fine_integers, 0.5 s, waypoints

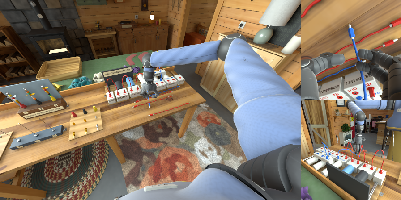R 799 -208 81, 15 -8 -99, 45 89 0, 24, tips 0 -24 158, 15 23 160, -15 22 160. Base. Head -16 46. Camera 119 -12 761, 67 -20 -71, -28 -96 0
79933,-20812,8105,6888,28940,-610,2400,0,-2395,15846,1517,2273,15988,-1517,2238,16008,0,0,0,-2790,8014

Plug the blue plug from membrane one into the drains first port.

77589,-19242,4469,2288,26564,-684,2404,0,-2462,15840,1517,2254,15977,-1517,2234,16016,0,0,0,-2788,8014
